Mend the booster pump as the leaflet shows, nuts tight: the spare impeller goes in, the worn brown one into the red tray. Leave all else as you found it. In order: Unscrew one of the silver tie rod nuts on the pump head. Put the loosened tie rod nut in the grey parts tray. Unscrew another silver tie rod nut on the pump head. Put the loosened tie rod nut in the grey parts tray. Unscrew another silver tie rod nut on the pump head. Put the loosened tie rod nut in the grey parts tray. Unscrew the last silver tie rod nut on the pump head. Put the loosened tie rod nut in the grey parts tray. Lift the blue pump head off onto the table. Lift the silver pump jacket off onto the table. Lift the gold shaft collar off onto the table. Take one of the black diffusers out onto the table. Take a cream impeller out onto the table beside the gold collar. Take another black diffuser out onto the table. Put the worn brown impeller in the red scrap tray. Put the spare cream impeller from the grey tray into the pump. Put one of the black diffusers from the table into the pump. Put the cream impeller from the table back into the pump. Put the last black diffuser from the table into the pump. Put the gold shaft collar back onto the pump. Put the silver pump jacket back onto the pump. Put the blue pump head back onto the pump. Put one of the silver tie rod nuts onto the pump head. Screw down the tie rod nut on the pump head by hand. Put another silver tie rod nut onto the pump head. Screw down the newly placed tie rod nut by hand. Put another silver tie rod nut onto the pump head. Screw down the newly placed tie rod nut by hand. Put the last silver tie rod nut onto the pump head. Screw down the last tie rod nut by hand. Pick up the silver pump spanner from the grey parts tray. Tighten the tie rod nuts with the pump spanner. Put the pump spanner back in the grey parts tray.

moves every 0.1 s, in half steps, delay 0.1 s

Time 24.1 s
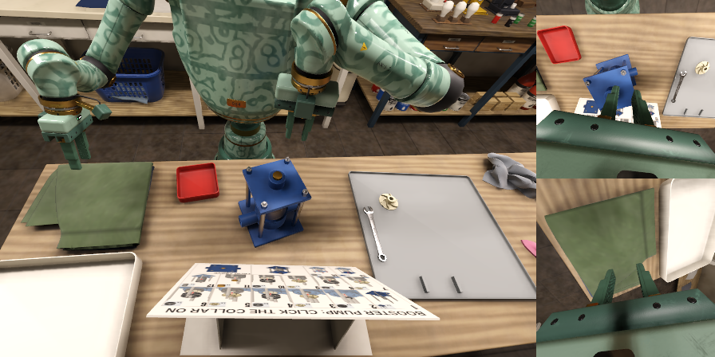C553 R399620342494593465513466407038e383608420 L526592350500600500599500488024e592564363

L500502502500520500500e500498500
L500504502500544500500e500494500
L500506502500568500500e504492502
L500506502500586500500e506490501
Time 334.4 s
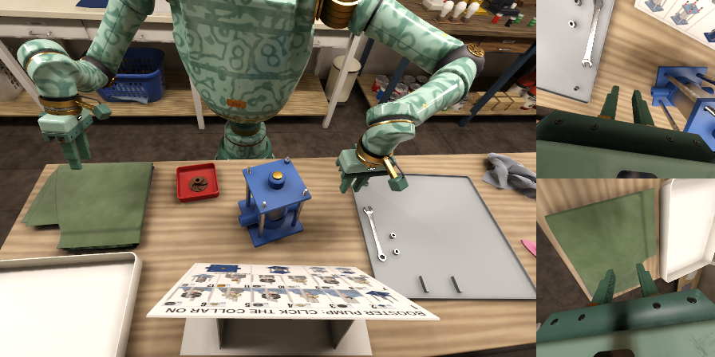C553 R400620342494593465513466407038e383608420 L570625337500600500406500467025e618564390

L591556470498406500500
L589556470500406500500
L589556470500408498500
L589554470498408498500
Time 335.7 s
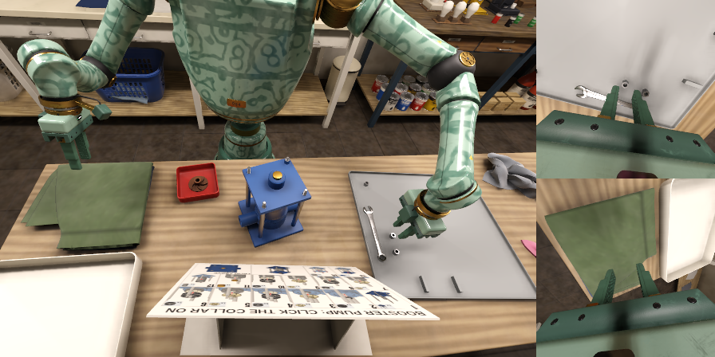C553 R400620342494593465513466407038e383608420 L607649324500600500512500401025e617569391

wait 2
L500524500
L500546502
L500550502
L500538500
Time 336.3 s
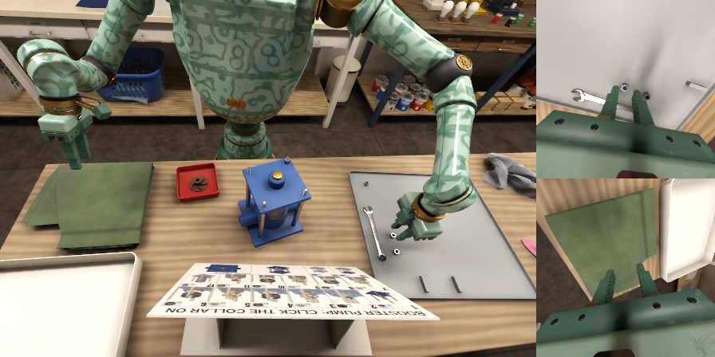C553 R400620342494593465513466407038e383608420 L607655324500600500512500401025e615573390

L498522500
hold
hold
L500498502500500500476
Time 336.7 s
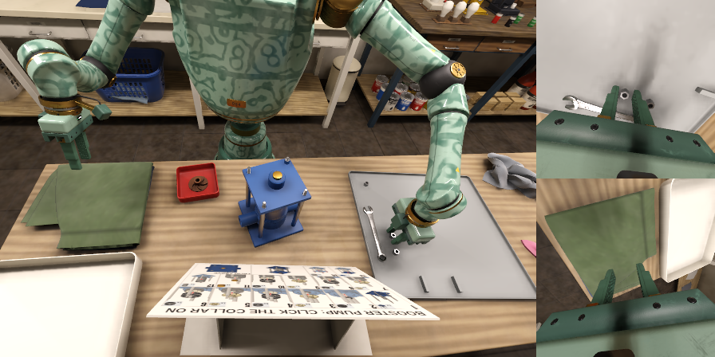C553 R400620342494593465513466407038e383608420 L607659324500600500512500401025e614574390

hold
hold
hold
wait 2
L494464499500496500500
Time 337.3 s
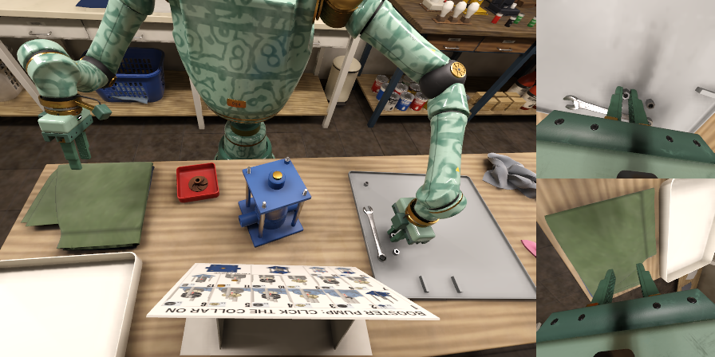C553 R400620342494593465513466407038e383608420 L607659324500600500512500401012e614574390

L488426499500492500500
L478400498500486500500
L470396499500480500500
L466394498500476500500
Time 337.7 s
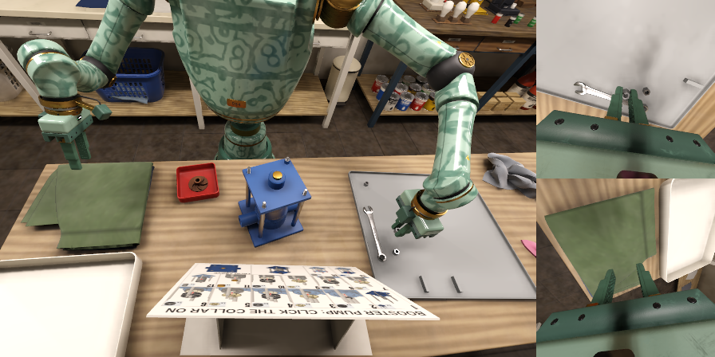C553 R400620342494593465513466407038e383608420 L604643324501600499519499402012e618567392

L464394498502476502500
L460396498502474502500
L451400497502470500500
L433418497502458500500
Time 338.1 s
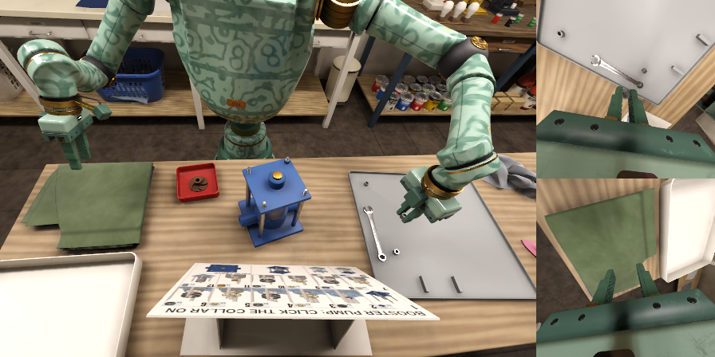C553 R400620342494593465513466407038e383608420 L596622323500600499537499407012e619560392

L415436495502444500500
L399460493500434500500
L390474492500430500500
L389482494500428500500e461490442
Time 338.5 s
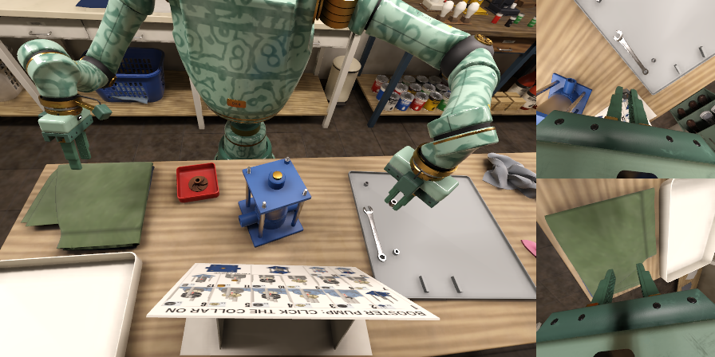C553 R400620342494593465513466407038e383608420 L577610322501600499572499430012e614559383

L389484494500428500500
L391484494500428500500
L391484494500428502500
L391482494498428502500
